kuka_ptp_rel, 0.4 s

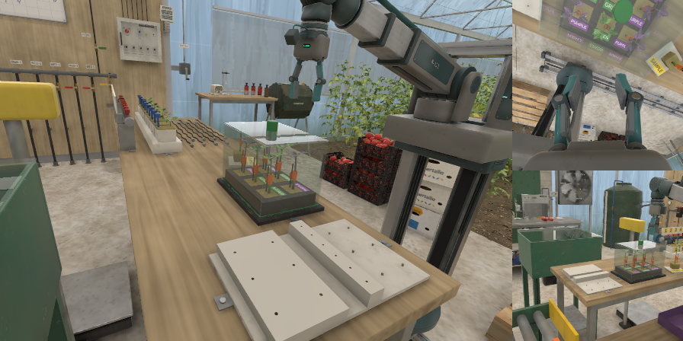R joints 1 106 86 86 0 -106 -26, 659 -6 1129, 0 0 -100, 43 -90 0, 50. Torso joints 695. Camera 1099 543 1174, -46 -81 -35, -88 47 7

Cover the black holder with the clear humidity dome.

END
